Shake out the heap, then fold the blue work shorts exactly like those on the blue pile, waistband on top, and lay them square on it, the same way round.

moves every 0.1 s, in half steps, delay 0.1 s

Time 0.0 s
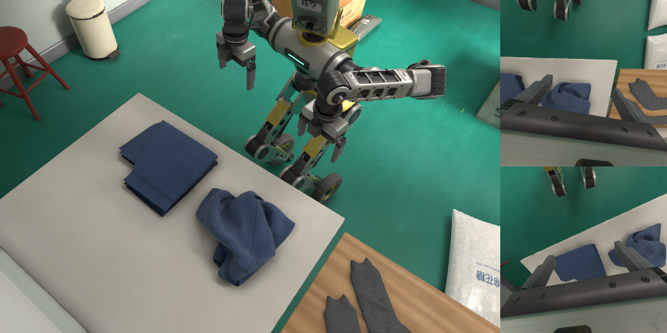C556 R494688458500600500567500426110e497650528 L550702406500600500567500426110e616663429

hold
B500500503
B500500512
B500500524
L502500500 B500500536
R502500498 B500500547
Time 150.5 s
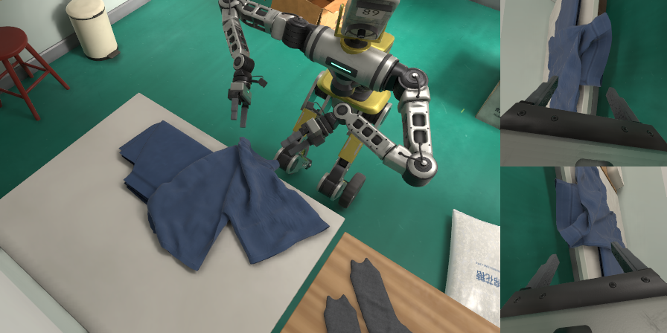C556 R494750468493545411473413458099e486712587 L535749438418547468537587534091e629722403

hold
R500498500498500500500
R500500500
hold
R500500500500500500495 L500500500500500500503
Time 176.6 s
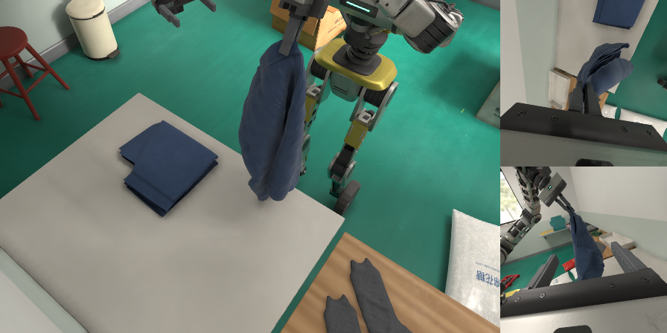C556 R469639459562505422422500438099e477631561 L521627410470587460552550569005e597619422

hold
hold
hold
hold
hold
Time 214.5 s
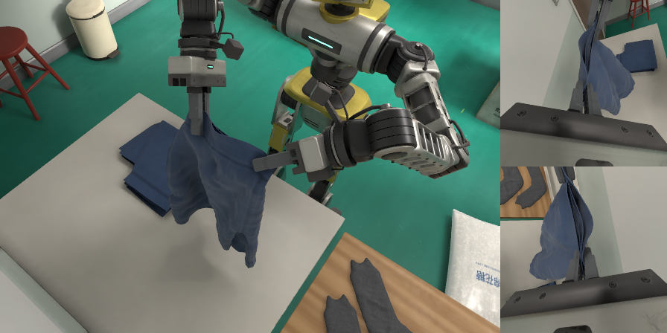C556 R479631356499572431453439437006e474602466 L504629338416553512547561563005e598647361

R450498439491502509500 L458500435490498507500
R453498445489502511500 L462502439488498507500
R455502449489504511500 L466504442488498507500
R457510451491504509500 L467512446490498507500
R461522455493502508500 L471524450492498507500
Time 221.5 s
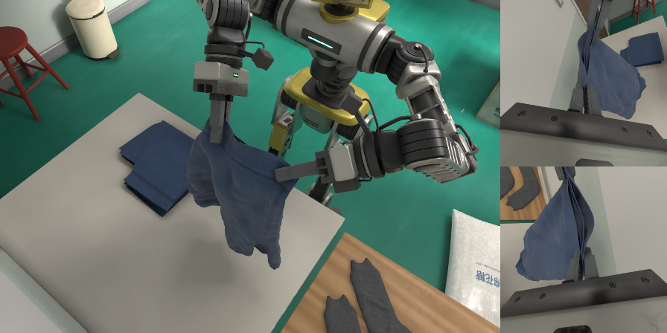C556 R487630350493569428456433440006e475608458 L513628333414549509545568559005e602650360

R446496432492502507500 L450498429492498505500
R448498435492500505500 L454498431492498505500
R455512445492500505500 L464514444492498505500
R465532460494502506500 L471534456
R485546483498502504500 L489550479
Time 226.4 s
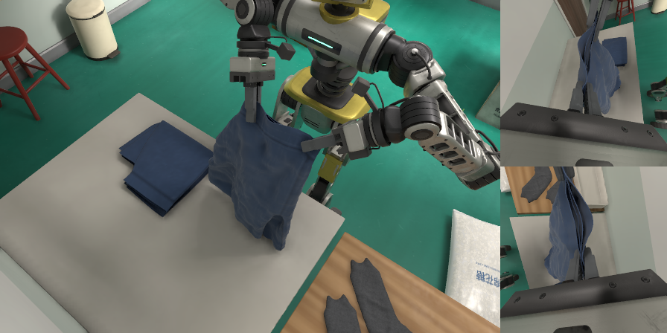C556 R504648382500578437450446432006e466603478 L530646365419557516551554567005e628665365

R482428493492500507500 L484430493492500507500
R451440447489500509500 L455442445487498509500
R419454395485500511500 L421456393485498511500
R400464367483502513500e517526427 L404466368485500511500
R413476386485502511500e520526433 L419478387485500509500
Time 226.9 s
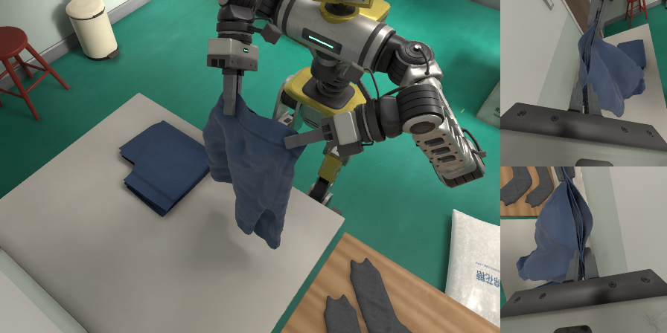C556 R491632367495571430454436438007e467604474 L516630349415551511546564561005e611657361

R437486420489500509500 L441488418486498507500
R450492435490500507500 L452494433488496507500
R450496435490500507500 L454496433490498507500
R448498433490500507500 L452498431492498507500
R450496433490502507500 L452498431492498507500
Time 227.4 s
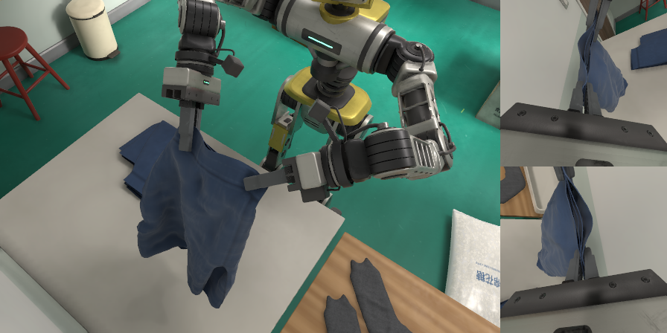C556 R474629345490564424459428444006e472612458 L500628327412546506542572555005e592649361

R454502439492502507500 L456504437492498505500
R459520447494500506500 L463520446492498503500
R470536462 L474538460
R489546487 L493548486
R507548510500502500500 L509550509502498500500
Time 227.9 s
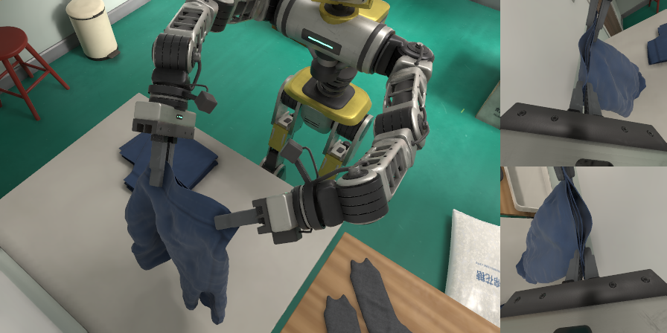C556 R464635331488560421462424448006e481623443 L490634314410544503539576551005e576638367

R515550521502500498500 L519552519504500498500
R515550523502500498500 L519552521
R515554523502500498500 L517554521502500498500
R515554523504500498500 L519552521504500498500
R515552523504500496500e483494519 L519552521504500496500
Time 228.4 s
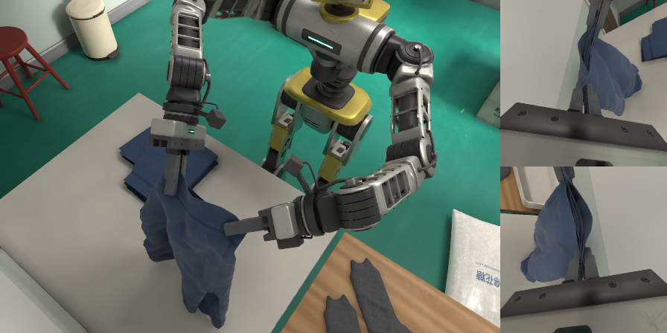C556 R468650336489562422460425447006e471623450 L494648319411545504540574553005e587656362

R518556527504500496500e483492521 L522558525504500496500
R533580548506500496500 L537582546506500496500
R552606571508502495500 L554608570508500495500
R561620584510502493500 L565620582510500493500
R570634597513500491500 L574634595513500491500
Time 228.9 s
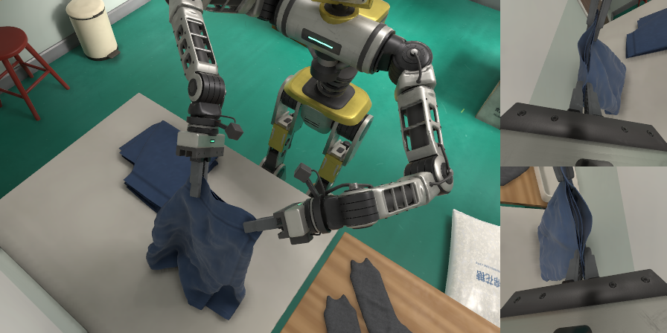C556 R478672349491567426457430443006e465621457 L503671332413549507543569558005e603673363

R584664620517500489500 L589660618515502489500
R595676636519500487500 L600672633519502485500
R598666635519500485500e471582488 L600664633519500485500
R586646622519500487500e479590483 L590644620517500485500
R573624605517500489500e489590481 L578622603517502487500
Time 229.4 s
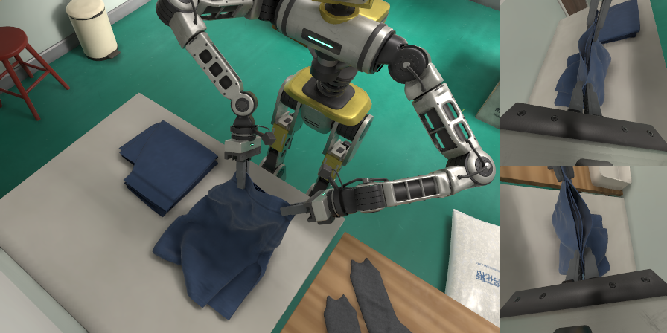C556 R502715382500577437450445433006e458632459 L527714364418556514550555567005e638686377

R559598582513502491500e497582484 L561598582513502491500
R542572561508500495500e501562488 L544570559508500495500
R528544540e503538492 L530542538504500496500
R513520519502500498500 L515520519
hold
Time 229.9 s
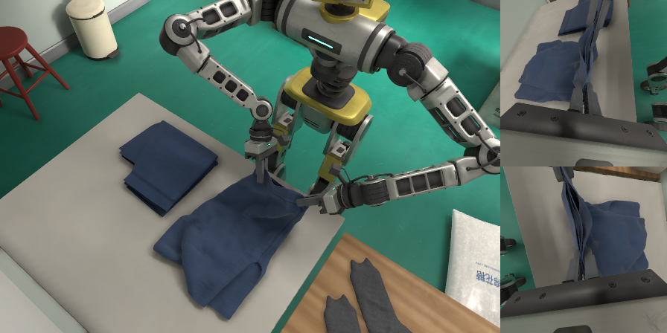C556 R514735398504582442447453429006e456650455 L539734380422559519553547571005e650683385

hold
hold
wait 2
R503510508504502500500 L508508507502500496500
R509520517506502502500 L513518515504500496500
R514532525510502503500 L519530523506500496500
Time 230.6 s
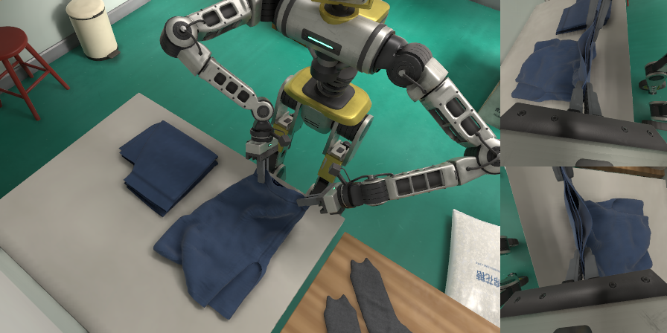C556 R515737399504583444447454429006e457652455 L540735381422560520553546571005e651683385

R518540531512504503500 L522536529506500494500
R520542533512504503500 L526540532508500493500
R522542535514504503500e521526479 L526540532508500495500
R522542535512504501500e517524483 L526538532506500494500
R522542535508502499500 L528540534506500494500
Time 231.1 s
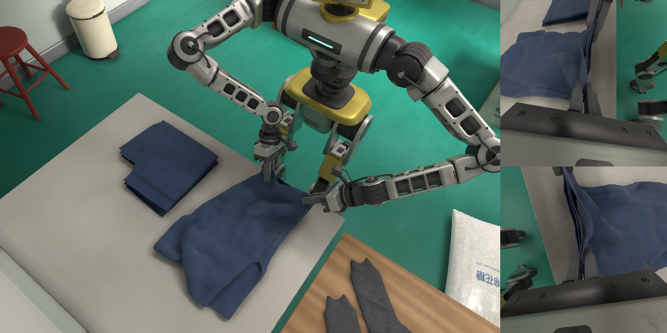C556 R520747407501588452446460426006e461659451 L546745389425561523555539574005e653684388

R522542537508502499500 L528538534506500494500
R524538538508502497500 L528538534506500494500
R526534538508500497500 L530534536506500494500
R526532540506500496500 L530530536506500494500
R522524535506500496500 L526520530506500494500
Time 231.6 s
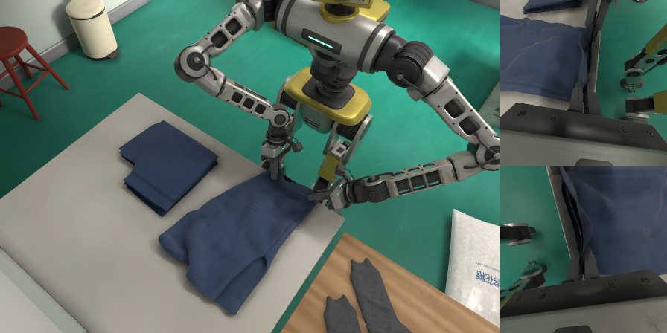C556 R527757416503591458444466424007e464669449 L553755398427563527556533575005e655685391

R516516529e508514497 L521514523
R509508517504500498500 L513508515502500496500
hold
R500504506
hold
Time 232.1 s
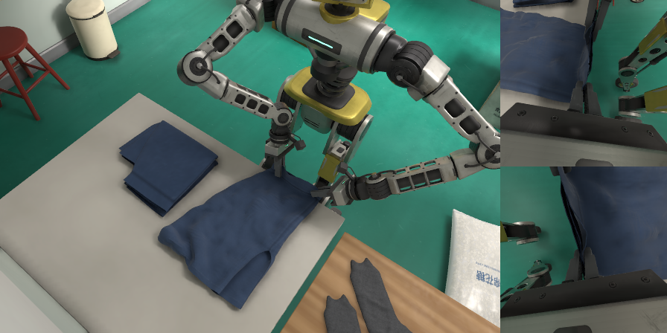C556 R530760420505591459443469424007e465672449 L556758402428564528557531576005e656685392

hold
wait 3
R502504506504502500510 L504500502502500500511
R501504508504502500527 L506500504502500500528
R504502506 L506500506
R504500506500500500516 L504500506500500498516
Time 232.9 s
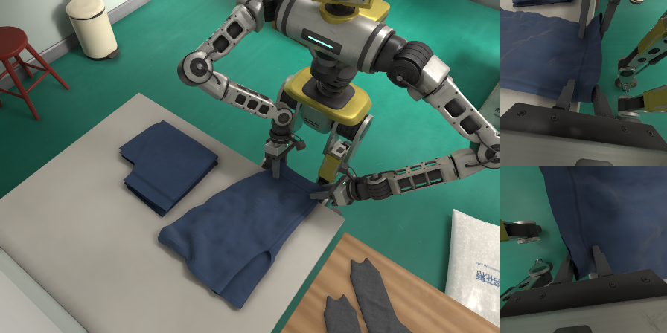C556 R530760421504592461443470424034e466673449 L556758403428563528557530576033e656684392

R506500506 L504500506
R506500506 L504498506
hold
hold
hold
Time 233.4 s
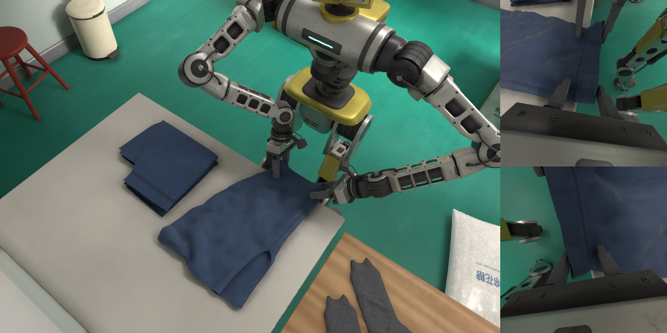C556 R531760422504592460443470424050e466674449 L557758404429564528557530576049e657683392

hold
R504492506504498496511 L510492503502500498511
R507480512508498493500 L520480503504498494500
R503464514510500493500 L530466496505498488500
R493452516512500495500 L537456486503496482500
R487448517512500497500e484440503 L531452482503496480500
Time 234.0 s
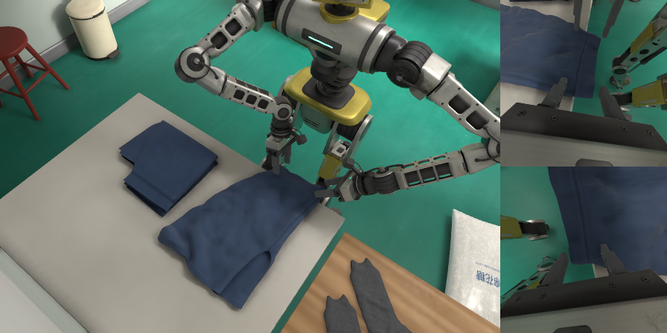C556 R531754425508594466442477422061e464670450 L562752403433568529558524578060e659677390

R483448517512502499500 L523450483501498480500
R475450512510502501500 L515452485499498480500
R467452508508500503500 L507454486497498480500
R460452505506500502500 L499454484495498480500
R454454503506502502500 L495456482495496482500
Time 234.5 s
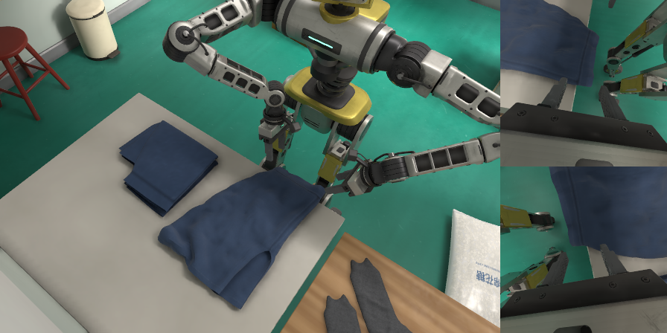C556 R524740429508597475442485420061e458654453 L567739399447580527560513579060e660661387

R458464501506502504500 L493466484495496484500
R470476500504500502500 L493478488497498488500
R484488499 L494488494
hold
hold
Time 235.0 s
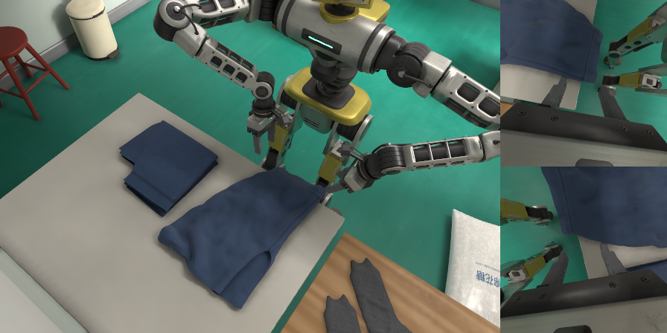C556 R516733429507597478441486420061e453643461 L566732396455586524559509580060e659662386

hold
B501500505
B505500519
R500500498 L502500500 B511500537
B515501550
B517501554
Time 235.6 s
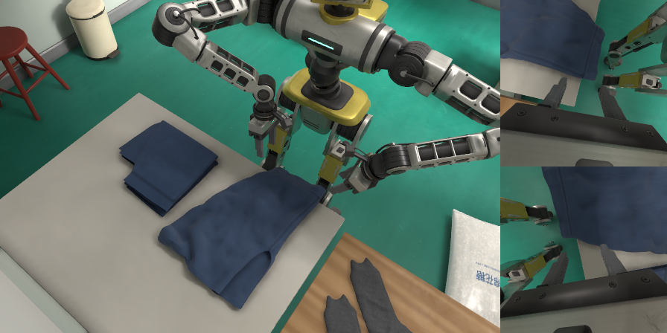C556 R518733424508597479446486417061e453643453 L569732394454586521554509583060e663662390

B515501548
B510500534
B504500516
hold
hold
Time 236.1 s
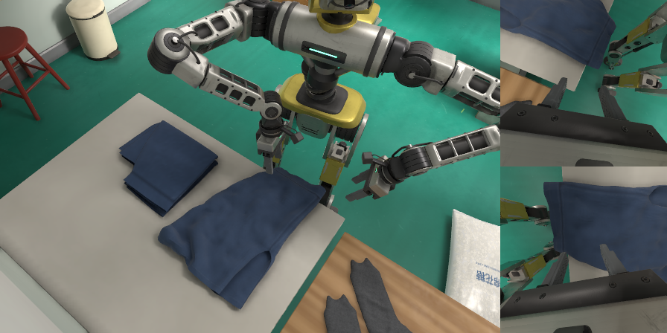C556 R523733412511597480459486410061e455643430 L578732390451586514541509591060e672662399

hold
hold
R486500499498506500500 L492500503500494498500
R472500496498514498500 L482500505502488496500
R456500495496524496500 L469502508505482492500
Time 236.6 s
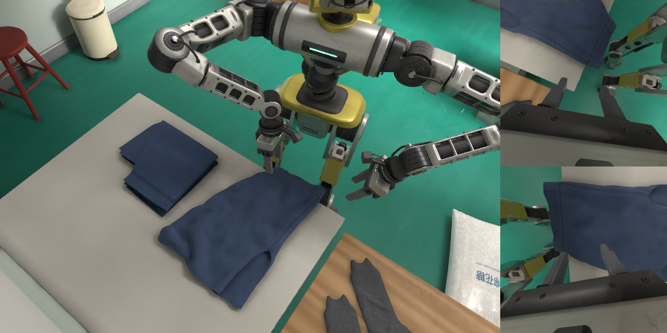C556 R522733412510597479457486411061e454643432 L578732390451586513540508591060e671663399

R444500492494530496500 L461502512505478490500
R438500492494532496500 L459502511503476490500
R438500492494532496497 L459502513503474490497
R441500488494532496500e462520562 L459502513505474490500
R441500486494532496500e464530566 L459504513505476490500
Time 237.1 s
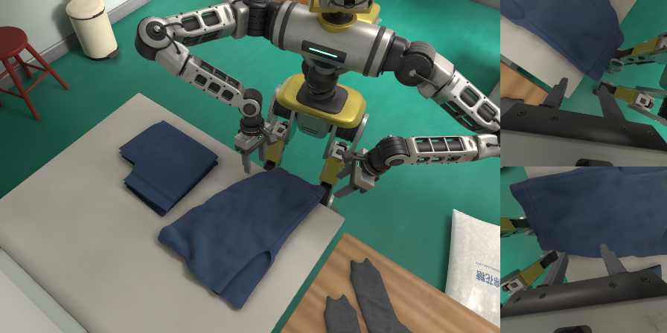C556 R507733410508596472434484426058e443645446 L568732393457590507521502598057e663683397

R441500486494532496500e474524558 L457504513505476490500
R443500486496532498500e481512547 L457504515505474490500
R447498483494532496500 L457504515503474490500
R447498481494532496500 L457504515503474490500
R447500479494532496500 L457504517505476490500
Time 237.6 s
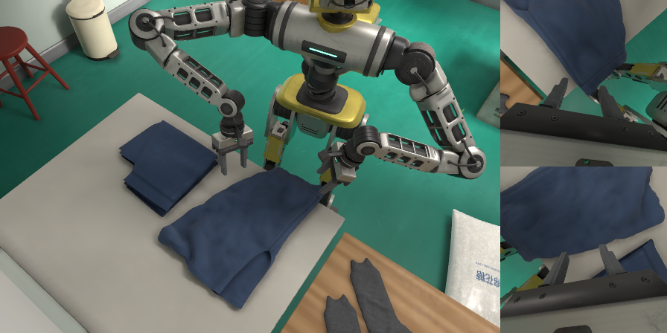C556 R491732406502594466414484451058e435650461 L556734397464593501496497600057e644702393

R451500477494532496497 L457506517505476490497
R454498473494532496500 L457506519505474490497e422526491
R454500471494532496500 L457506519505474490500e425514483
R456502469494532496500 L455506519505476490500e427506483
R458502465494532498500 L455506521505476490500e427502485
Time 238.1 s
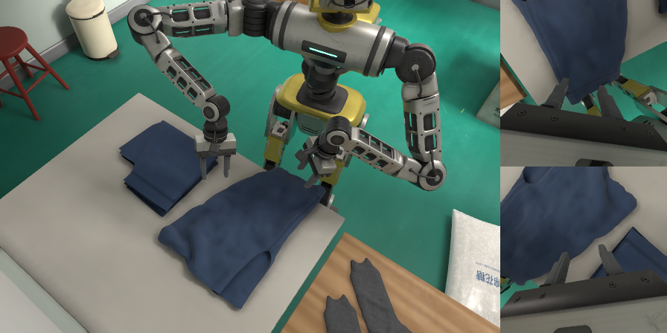C556 R477732399495592461403487481055e434652467 L544735402474596498472495596054e623711391

R460506465494530498500 L455510521503476492500e431500488
R460510465494532496497 L455512521505476492497e433498490
R458512465494532496497 L455514521505476490500e433490490
R458516467494532496500 L452516523505474490500e433484488
R458518465494532496500 L452518525505474490500e435480490
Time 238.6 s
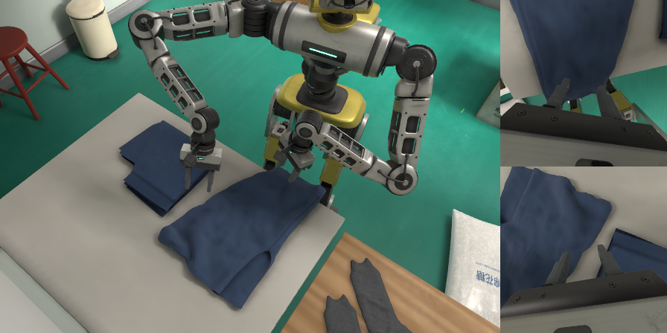C556 R466734389486590459401490512052e434654465 L531738408484599496450495586051e603711388

R458522465494532496500 L452518525505476490497e434478492
R458524465494530496500 L452520525505476492500e436476494
R458524465494530496500 L452522525505476492500e436476498
R458526465494532496500 L450522527505476490500e436474504
R460526467494532498500 L452522527505476492500e437474508
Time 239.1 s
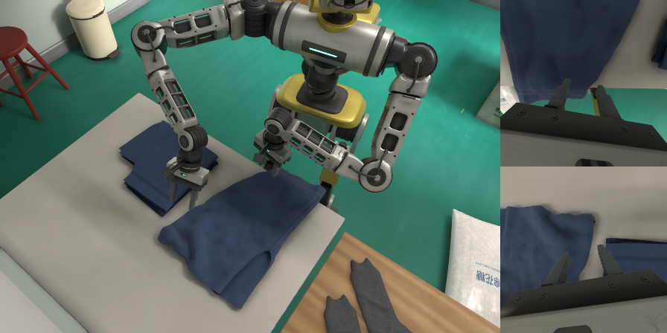C556 R454741380478589460409496542052e436659459 L517744415494600498430497572048e584705386

R468520474496526498500 L461518522504480494500e453486513
R477514480496516498500 L473512514502486496497
R489506489498508500500 L485506509500492498497
R496502498
hold
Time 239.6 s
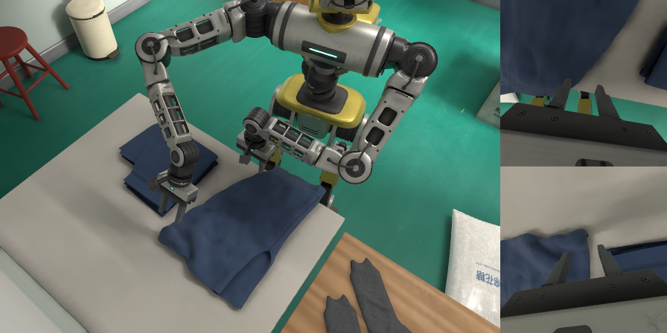C556 R446746373472588462420500559052e439663454 L508748421500600500420500559045e572701389

hold
hold
hold
R500510498504500494497 L498508496500500498500
R498522498509500487500 L496516494498500496497
R498534496515500481497 L495526492498502496500
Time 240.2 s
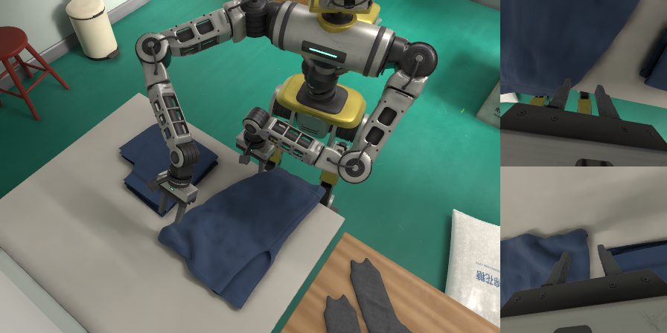C556 R446746373473589464420500560049e439663453 L508749420500600500419501559045e572701390

R498542496520498477495 L493534492496502496500
R500546498518498477500 L496540494496500496500
R502544500515500481500e520522473 L498540496496500496500
R504534500509500489500 L500534498
R502524500 L500524500
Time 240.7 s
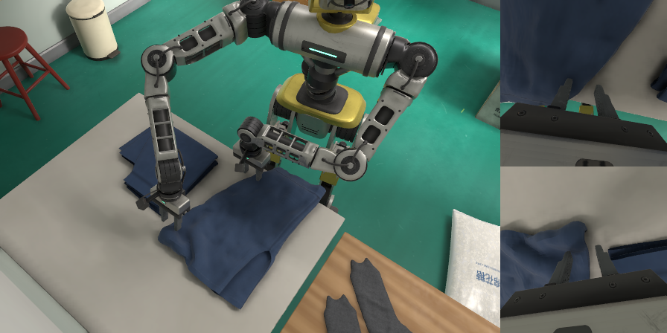C556 R446758373492597478420507560044e443668447 L507758418505600497420506560042e570702392

R500514502 L500512500500500500500
hold
hold
L500500500
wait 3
L500502500
R500504500 L500504500
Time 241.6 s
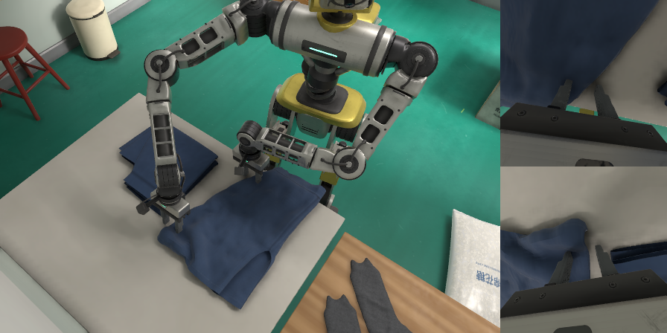C556 R446761373494598479420507560044e444670446 L507761418505600496420507560042e570703393

R500506500 L500506500
R500506500 L500508500
R500504500
R500506500 L500506500
hold
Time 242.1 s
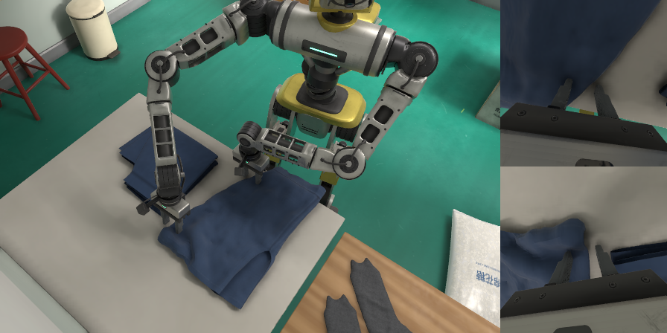C556 R446762373493598479420507560044e444671446 L507762418505600496420507560042e570703393

hold
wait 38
R502506498500500500494 L500506500500500500495
R504506498 L502506498
R506506496498500498495 L504504496502500500494
R508506495 L506506496
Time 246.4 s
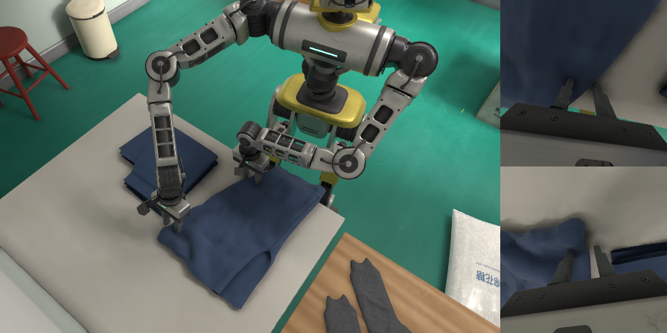C556 R446762373492598479420506560038e445671445 L507762418506600496420507560038e570703393

R508506495500500498494 L506506496500500500494
R510506493 L506506494
R510506493498500498493 L506508494502500500495
R508506493 L508506495
R506506496500500500494 L508506495500500500494
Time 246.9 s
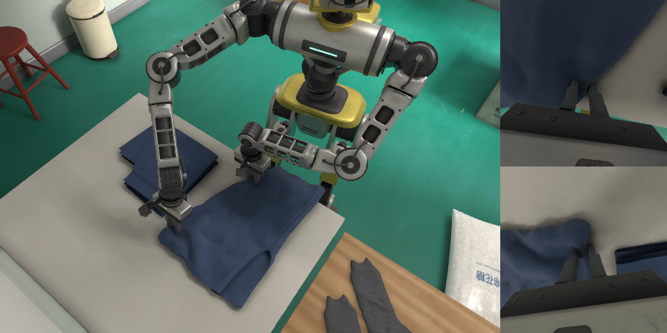C556 R448762372493598479420507560022e445671444 L508762417505600496420507560021e572703392

R506506494 L506506494
R506506496500500500495 L506506494500500500495
R506508496 L508506495
R504508496500500500494 L506508494500500498495
R504508498502500500494 L506508494500500498495
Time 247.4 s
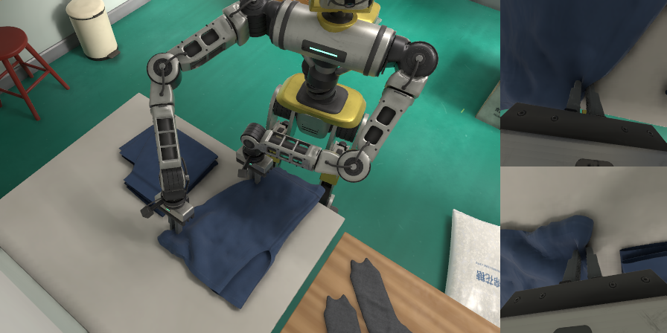C556 R449762370493597479420507560012e446671444 L509762416505600496420506560011e573703391

R504508498502500500495 L506506494
R502508498500500500495
L504508496
R500506502
hold
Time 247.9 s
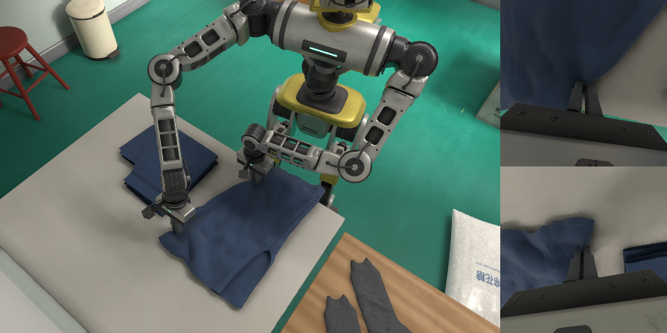C556 R450762370493597479420507560004e447672443 L510762416505600496420506560007e574703391

R500506502502500500490
hold
hold
R500508500500500500500
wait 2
R500498502 L504498498
R500486502 L506490496500498498500
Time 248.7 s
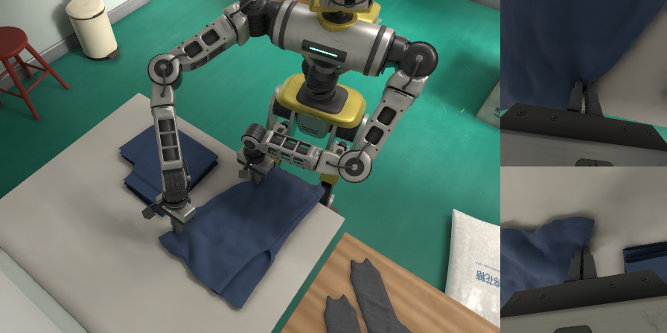C556 R450762370493597479420507560003e447671443 L510762416505600496420507560007e574703391

R500472498 L504478496
R502460496 L504468496500498500500
R504458494 L506466496
R506460494 L506468496
R508460493498500502500 L508470495
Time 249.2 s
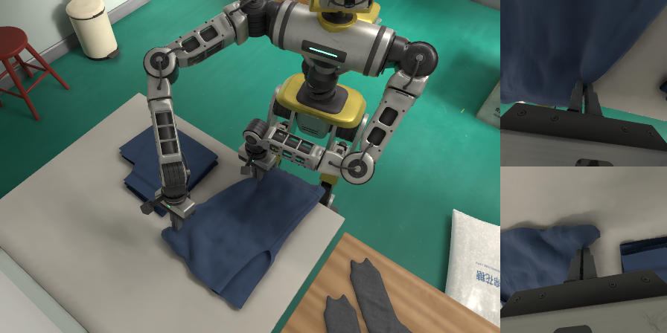C556 R451753369493597479420507560003e445667444 L511755415506600496420507559006e574702389

R513460491 L510470493
R515460487 L513470491e505484480
R517462485498500502500 L513474491e504474474
R515472489 L513480491500500498500e505480478
R511480491 L510486493
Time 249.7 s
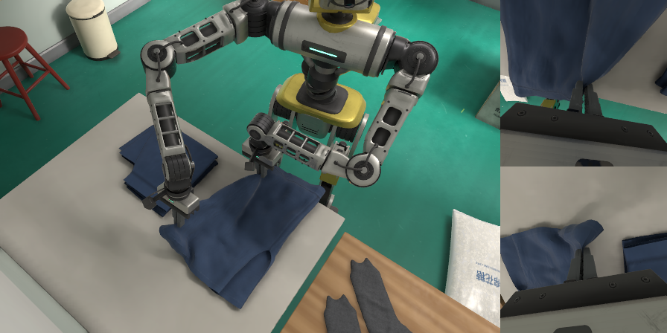C556 R455742366491597477420507560003e444662444 L514747412506600496420507559006e576697384

R506490496 L504492496
hold
R498500500
hold
hold
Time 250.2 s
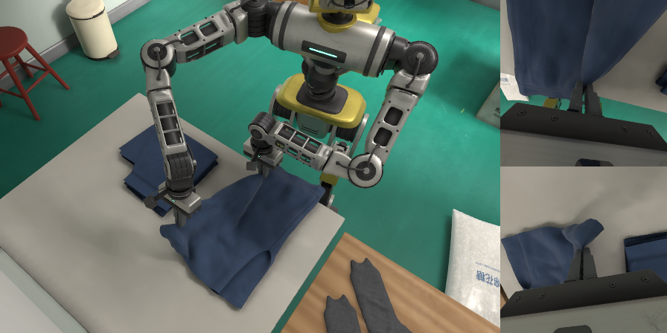C556 R456740365491597477420507560003e444661443 L515745412506600496420507559006e576696382

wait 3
R508490493498500500500 L506492496
R517478485494500500500 L513482491e511480481
R526464476492500499500 L519472483500500502500e516468469
R532456468492500499500 L523468479e522470469
R538452466492500499500 L525466478502500500500e524468469
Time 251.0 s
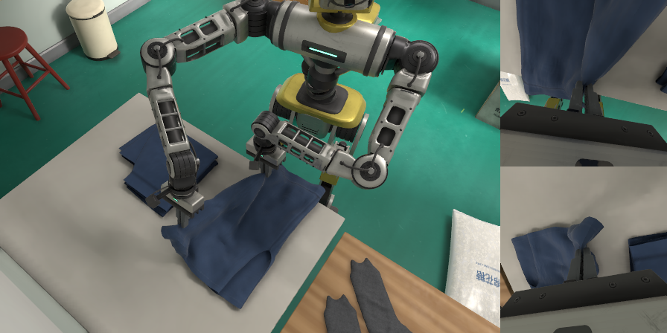C556 R459736362492596474420509559003e445659442 L518742410505600496420507559006e578692378

R538454464492500499500 L528466476e526462468
R538458464492502499500 L528468476e528468472
R540460463490502499500 L528470476e529478478
R540462463490500497500 L528472476502500500500e531472478
R540466463492500497500 L528476476e532464476
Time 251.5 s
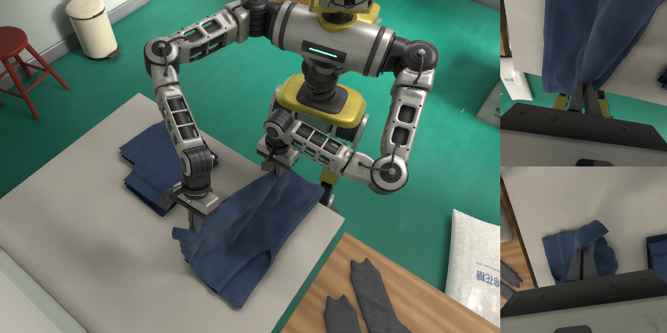C556 R470723352492594466421515559003e449654436 L525733403505600497420506559006e586684371

R542468463490502499500 L528478476500500502500e535468478
R544470463490502499500 L530478476500500502500
R545470461490500499500 L530478476502500502500
R545474459490500497500 L530480474
R545474459490502497500 L530482474502500500500
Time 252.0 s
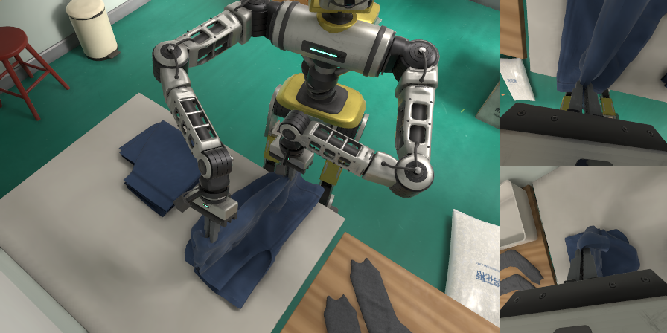C556 R482714342493591458421521558003e456652429 L533726396503600498420504559006e596677366

R547474459490502499500 L530482474502500502500
R547476457490502499500 L530484474
R549478457490502497500 L532484472
R549480457490502497500 L532486472502500502500
R549484459490502499500 L532488474
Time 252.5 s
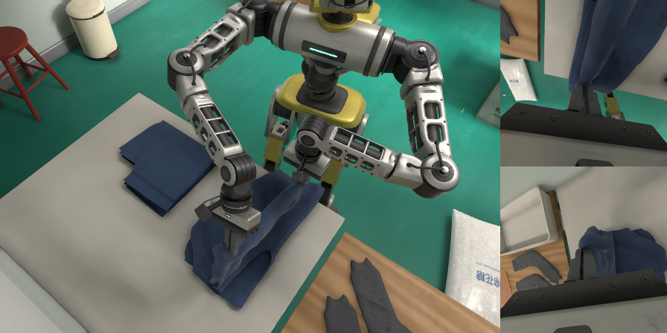C556 R495708330494587451423527558003e466651421 L542721389501600499420502559006e608673364

R540488465492500499500e539494480 L525492480
R528492474494500500500 L519494485
R513494487
L502500498
L500500500
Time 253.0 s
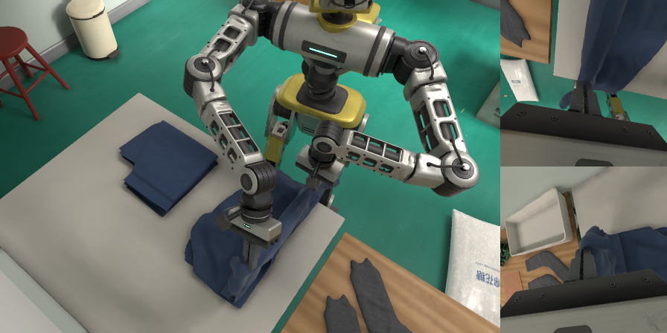C556 R504705322494584446423531556003e475650416 L547719384500600500420500559005e616672364

L500500500502500500500
hold
hold
hold
hold
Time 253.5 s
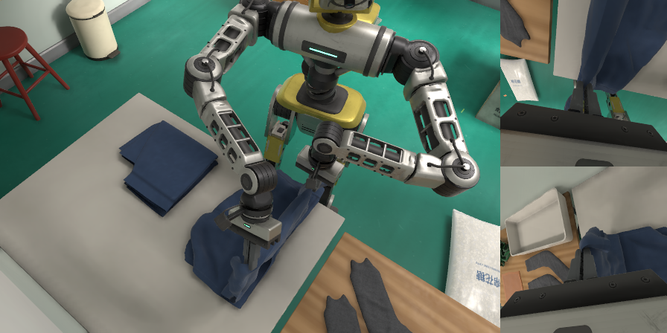C556 R504705322494584446423531556003e475650416 L547719383500600500420500559005e617672364

hold
hold
hold
hold
hold
